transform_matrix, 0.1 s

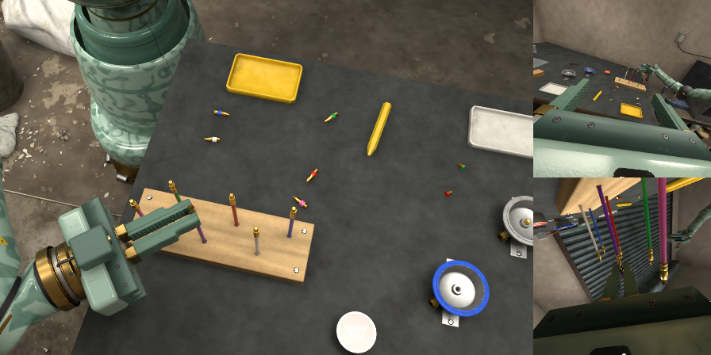R 673 -206 133, 15 99 0, -99 15 0, 7. L 454 257 240, 66 -74 -10, -74 -67 6, 110. Camera 861 -238 627, -32 24 -92, 60 80 0
right matrix: -0.004 -0.988 0.155 0.673 -0.002 0.155 0.988 -0.206 -1.000 0.003 -0.003 0.133; gripper: 0.007
left matrix: 0.111 -0.742 0.661 0.454 -0.032 -0.667 -0.744 0.257 0.993 0.061 -0.097 0.240; gripper: 0.110

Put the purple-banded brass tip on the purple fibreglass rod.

right matrix: -0.004 -0.988 0.155 0.673 -0.002 0.155 0.988 -0.206 -1.000 0.003 -0.003 0.131; gripper: 0.005
left matrix: 0.110 -0.743 0.661 0.454 -0.032 -0.667 -0.744 0.257 0.993 0.061 -0.097 0.240
